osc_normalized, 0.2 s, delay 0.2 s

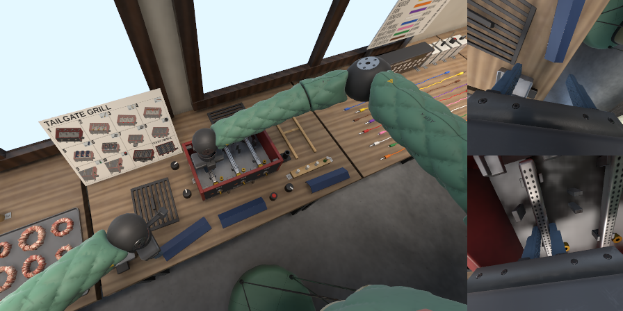R 701 89 72, -1 0 -100, -1 -100 0, 17. L 502 360 131, 0 0 -100, -98 -21 0, 80. Base. Camera 330 186 905, 41 -23 -88, -41 -91 4

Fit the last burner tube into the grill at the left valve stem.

[0.000, 0.000, 0.000, 0.000, 0.000, 0.000, 0.49, 0.000, 0.000, 0.000, 0.000, 0.000, 0.000, -0.45, 0.000, 0.000, 0.000]
